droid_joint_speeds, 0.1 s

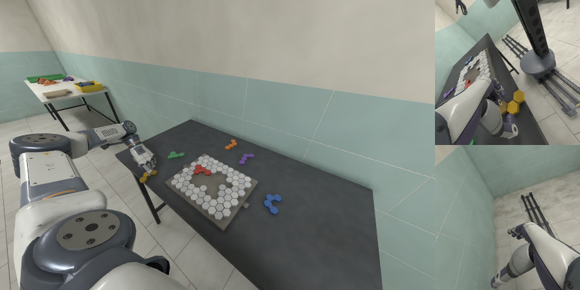R joints 52 120 -35 138 -108 84 -14, 369 -506 289, 77 -7 -64, -35 -87 -33, 96, tips 15 -12 123, 21 106 124, 4 106 125, -13 107 122, -28 104 102. L joints 60 91 -82 61 132 -94 -128, 311 640 24, 0 0 -100, 3 100 0, 25, tips 16 -19 107, 16 -75 108, 6 -44 74, -10 -40 66, -21 -39 59. Torso joints 662. Base. Head 37 35. Camera 120 53 550, 65 49 -58, 60 -80 0

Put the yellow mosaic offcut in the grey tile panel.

[-0.01, -0.01, 0.02, 0.00, 0.00, 0.01, 0.01, 0.00, 0.000, 0.000, 0.000, 0.000, 0.000, 0.000, 0.000, 0.000, 0.000, 0.000, 0.000, 0.000, 0.000, 0.000, 0.000, 0.00, -0.01, 0.00, -0.02, 0.00, -0.01, -0.01, 0.74, 0.000, 0.000, 0.000, 0.000, 0.000, 0.000, 0.000, 0.000, 0.000, 0.000, 0.000, 0.000, 0.000, 0.000, 0.000, 0.000, 0.000, 0.000, 0.00, 0.00, 0.00]
